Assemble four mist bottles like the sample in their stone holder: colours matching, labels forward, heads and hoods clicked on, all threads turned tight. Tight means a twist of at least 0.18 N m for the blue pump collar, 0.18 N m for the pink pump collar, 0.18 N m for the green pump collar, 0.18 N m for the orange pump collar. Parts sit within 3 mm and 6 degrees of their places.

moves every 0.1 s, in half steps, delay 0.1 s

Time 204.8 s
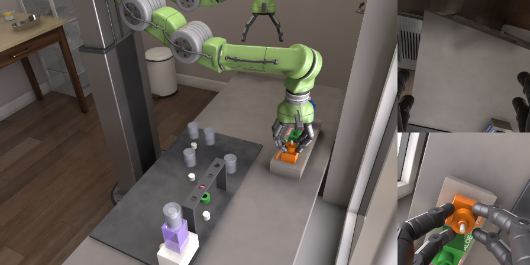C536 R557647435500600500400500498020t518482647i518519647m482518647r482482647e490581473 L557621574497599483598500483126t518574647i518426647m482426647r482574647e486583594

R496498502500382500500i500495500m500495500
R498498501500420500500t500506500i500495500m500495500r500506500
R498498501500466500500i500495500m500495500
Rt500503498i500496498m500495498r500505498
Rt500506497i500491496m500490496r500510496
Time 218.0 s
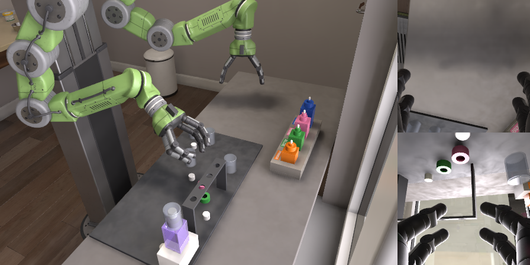C536 R491639422564556447564500577040t518472647i518528647m482528647r482472646e375618458 L532644528497599483599500483126t518574647i518426647m482426647r482574647e461602548

R500542500e501546502 L500542500e500544500
R500538500e503546501 L498538501e500542500
R498528501e503542501 L498528501e502534499
R498514501e502526499 L498514501
hold
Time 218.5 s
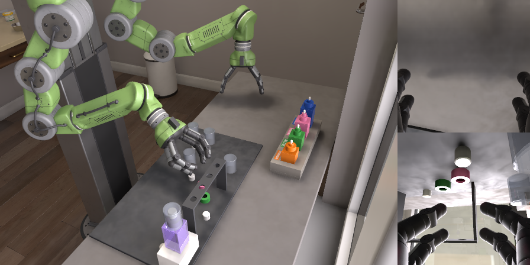C536 R491648422564556447564500577040t518472647i518528647m482528647r482472646e376630458 L533653528497599483599500483126t518574647i518426647m482426647r482574647e461613548

hold
hold
hold
R502518495
R505534488500502500500
R510546484500506500500
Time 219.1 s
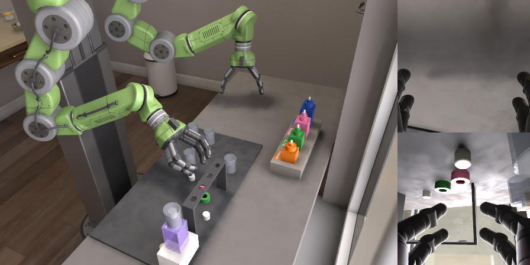C536 R491649421564556447564500577040t518472647i518528647m482528647r482472646e376631458 L532653528497599483599500483126t518574647i518426647m482426647r482574647e461614548

R513548482500508500500t500503500i500496500m500497500r500503500
R514542484t500509500i500491500m500491500r500508500
R510528488t500512500i500488500m500488500r500512500
R504514495t500502499i500496499m500496499r500503499
R500506500t500505498i500490497m500491497r500508498
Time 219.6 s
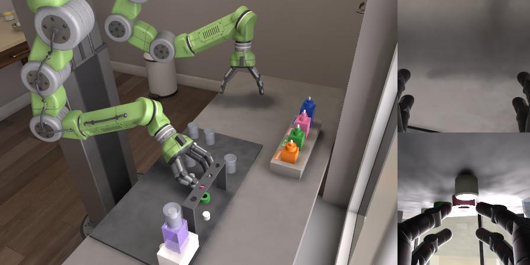C536 R494660417562556444567500574025t518480647i518521647m482521647r482478647e379633460 L532653528497599483599500483126t518574647i518426647m482426647r482574647e461614548

Rt500510496i500483493m500487494r500513495
Rt500514495i500480492m500483493r500517493
hold
Rt500515495i500480493r500507498
Rm500495499
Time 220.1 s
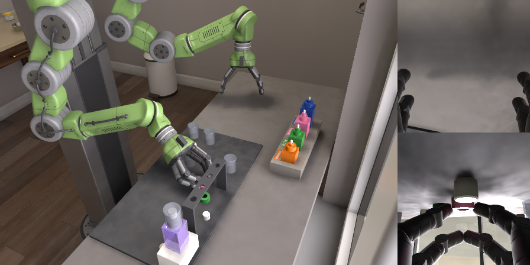C536 R495660417562555444567500574022t518480646i518519646m482506641r482493642e380633460 L532653528497599483599500483126t518574647i518426647m482426647r482574647e461614548

hold
R496500502
R488482508
R481460516
R488444524
R502442530
R532446537
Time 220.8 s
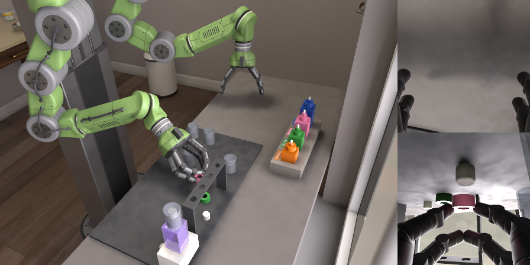C536 R492654420562556445567500575022t518481646i518519646m482506642r482493642e378632458 L532653528497599483599500483126t518574647i518426647m482426647r482574647e461614548

R560450543
R583456548
R591460550
R594462549502494499500
R593464547502488499500
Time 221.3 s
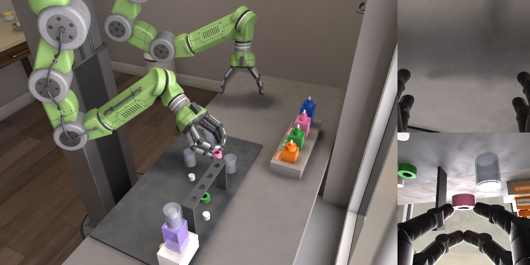C536 R508642431562556444567500574022t518481646i518519646m482506642r482493642e400638454 L532653528497599483599500483126t518574647i518426647m482426647r482574647e461614548

R592466545500480500500t500507498i500489496m500492497r500508497
R593466547500474500500t500492504i500511505m500510504r500491504
R577474537500474500500
R539486519m500509504
R508496503502494499500
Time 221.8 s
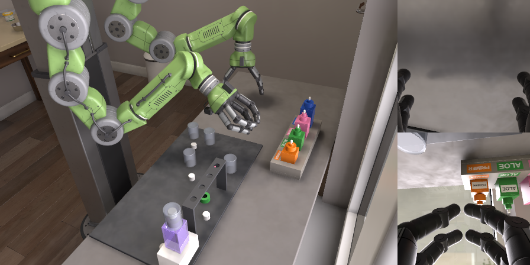C536 R532633443570556455554501584008t518487646i518511645m482511645r482488645e423638458 L532653528497599483599500483126t518574647i518426647m482426647r482574647e461614548

L497498499
hold
hold
R495470496493498504500
R490440489484492508500t500499500i500502500m500502499r500498500
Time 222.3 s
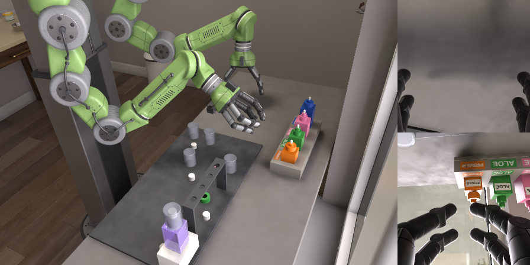C536 R533633444571556457552500586015t518484646i518515646m482515647r482485646e424638458 L532653528497599483599500483126t518574647i518426647m482426647r482574647e461614548

R478424475464482518500m500502499
R468430460446474530500t500497500i500503500m500503500r500497500
R459444451433468541500
R454462449427466546500t500497500i500503500m500503500r500497500
R450480451424464550500i500503500m500503500
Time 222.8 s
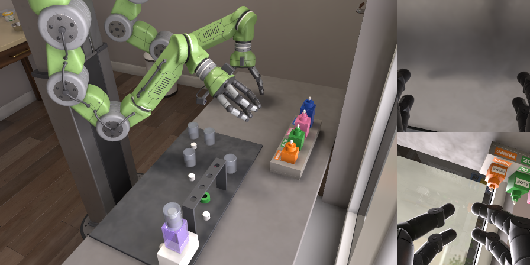C536 R527617436568553450532540586020t518482646i518518646m482518646r482482646e427634458 L532653528497599483599500483126t518574647i518426647m482426647r482574647e461614548

R451490453425464551500t500497500i500503500m500503500r500497500
R451500456426464553500i500503500m500503500r500497500
R449508461427466555500t500497500i500503500m500503500r500497500
R448516464430466556500t500497500i500503500m500503500r500497500
R449522465431466558500i500503500m500503500r500497500
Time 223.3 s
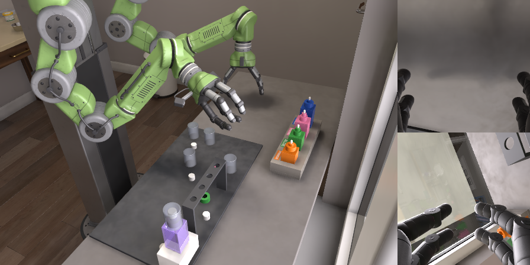C536 R515615424564546439477588543028t518478647i518522646m482522646r482478646e414633456 L532653528497599483599500483126t518574647i518426647m482426647r482574647e461614548

R448530468432466559500t500497500i500503500m500503500r500497500
R448538473432466560500
R447546475432466561500
R449554479435468562500
R452566482439470560500
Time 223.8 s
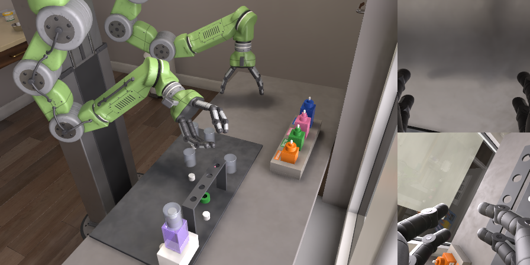C536 R502623416561539432430568476035t518474647i518526646m482526646r482474646e393630455 L532653528497599483599500483126t518574647i518426647m482426647r482574647e461614548

R454576485441472557500
R461584489451474550500
R467586492460480541500
R478582496475486526500
R487568497485492514500
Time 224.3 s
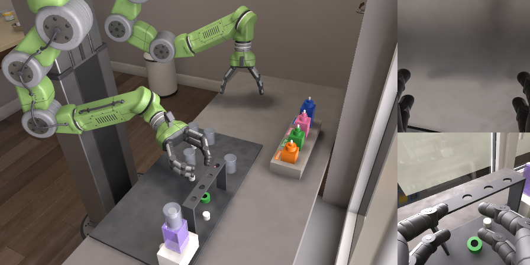C536 R491643412561535428422509438036t518474647i518526646m482526646r482474646e376626456 L532653528497599483599500483126t518574647i518426647m482426647r482574647e461614548

R495540498
R498514501499500503500
hold
hold
R505510493
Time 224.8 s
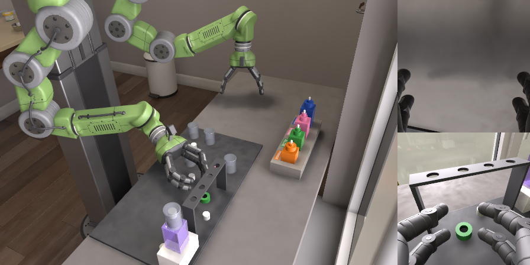C536 R490652411561534428424500435036t518474647i518526646m482526646r482474646e375626456 L532653528497599483599500483126t518574647i518426647m482426647r482574647e461614548

R512524485502498499500
R518532478502496499500
R518532478t500503500i500498500m500498500r500502500
R513528482t500508500i500492500m500492500r500508500
R512520487t500501500i500498500m500498500r500502500
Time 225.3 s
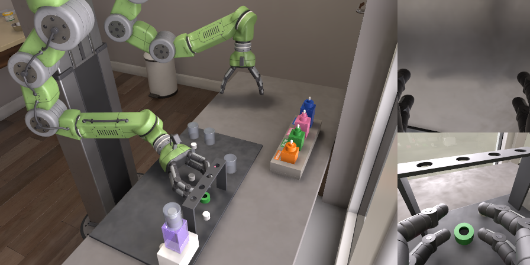C536 R493658407562534429425500434035t518474647i518526646m482526646r482474646e378628461 L532653528497599483599500483126t518574647i518426647m482426647r482574647e461614548

R505510493t500505498i500492498m500492498r500507498
Rt500504500i500497500m500499500r500500501
Rt500504500i500496500m500501500r500499500
Rt500503501i500497501
Rt501500500i500499500m500497499r500504499
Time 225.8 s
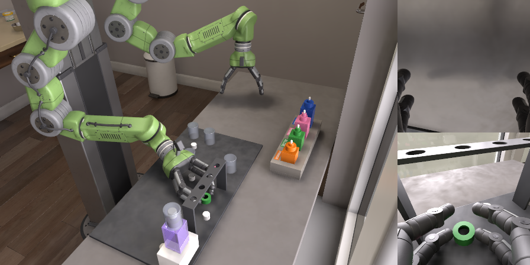C536 R495661405562534430425500434020t518482646i518518646m482521646r482478647e380629462 L532653528497599483599500483126t518574647i518426647m482426647r482574647e461614548

Rt500505498i500493497m500490497r500511497
Rt500508496i500488495m500484495r500516495
Rt500509497i500488495m500484495r500516495
Rt500505498i500492497
R497494504t500502500i500497499
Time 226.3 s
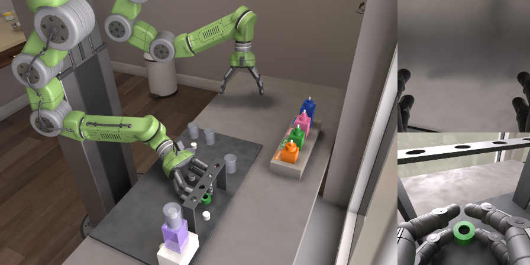C536 R495661406562535430425500434001t518490643i518507642m482520646r482481646e380629462 L532653528497599483599500483126t518574647i518426647m482426647r482574647e461614548

R493488508
R488478515
R481470521
R482472518
hold
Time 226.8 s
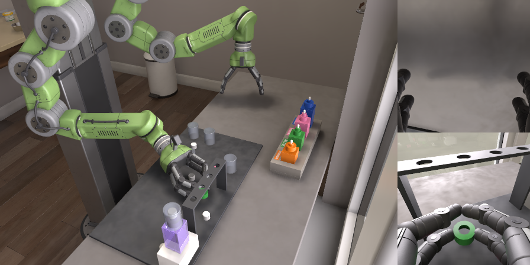C536 R492657408562535430425500434000t518491643i518505642m482520646r482481646e377628460 L532653528497599483599500483126t518574647i518426647m482426647r482574647e461614548

hold
hold
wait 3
R500500500
hold
hold
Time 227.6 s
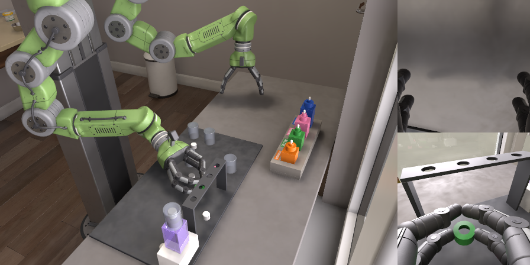C536 R491656409562535430425500434000t518491643i518505642m482520646r482481646e376627459 L532653528497599483599500483126t518574647i518426647m482426647r482574647e461614548

R498502501
R500508500
R500516500
R501520497
R499520498
R499516498
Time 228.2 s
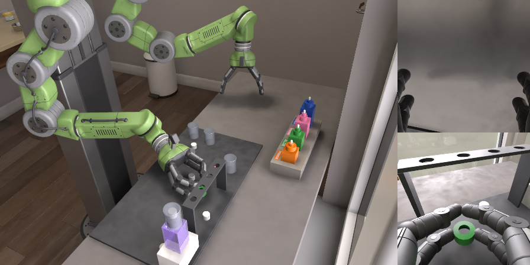C536 R492658409562534430425500434000t518491643i518505642m482520646r482481646e376628459 L532653528497599483599500483126t518574647i518426647m482426647r482574647e461614548

R500510500
hold
Ri500499500r500514495
R498498501500498500500t500496501i500504502m500490497r500510497
Rt500489502i500513503m500499499r500500499
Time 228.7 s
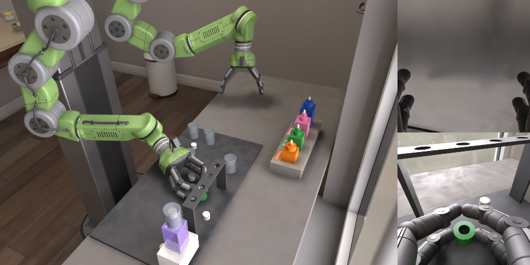C536 R492661409562535430425500434000t518491643i518506642m482520646r482481646e377628459 L532653528497599483599500483126t518574647i518426647m482426647r482574647e461614548

Rt500484503i500519504m500505500r500494500
Rt500487502i500517503m500506500r500493500
Ri500510502m500506501r500494501
Rm500503501r500497501
hold
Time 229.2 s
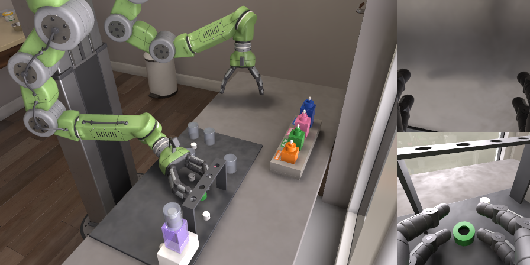C536 R492661409563535430425500433033t518475646i518525646m482525646r482474646e377628460 L532653528497599483599500483126t518574647i518426647m482426647r482574647e461614548

Rr500501500
hold
hold
R503502496
R504502494
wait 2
R500500500
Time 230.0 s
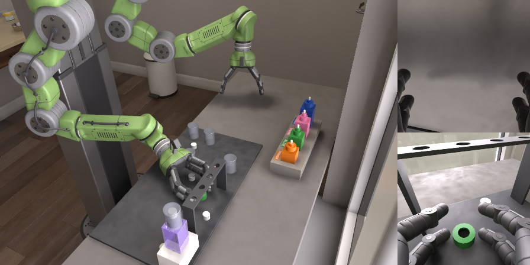C536 R492661408563535430425500433035t518474646i518526647m482527647r482474647e377628460 L532653528497599483599500483126t518574647i518426647m482426647r482574647e461614548

Rt500505500i500494500m500494500r500506500
Rt500510500i500490500m500489500r500511500
Rt500503499i500494498m500494498r500506498
Rt500501500i500499500m500499500r500501500
Rt500503500i500497500
Rt500504499i500495499m500492498r500507498
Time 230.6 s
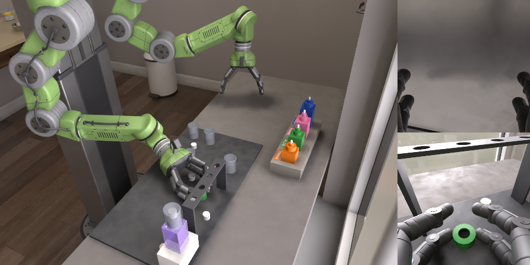C536 R493661408563535430425500433022t518480646i518518646m482522647r482479647e378628460 L532653528497599483599500483126t518574647i518426647m482426647r482574647e461614548

Rt500507498i500489497m500486496r500514496
Rt500508497i500487495m500482494r500518494
Rr500517494
hold
Ri500499499
